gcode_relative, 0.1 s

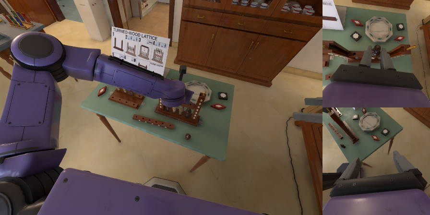R 496 -453 286, 45 54 -71, 76 -65 0, 94. L 535 -11 224, 67 -21 -72, -31 -95 0, 27. Base. Camera 121 14 696, 55 11 -83, 20 -98 0

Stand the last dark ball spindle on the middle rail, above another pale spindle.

T2 G91 G1 X-6.4 Y15.2 Z-0.1 A0.1 B-0.5 C1.0 S26.8
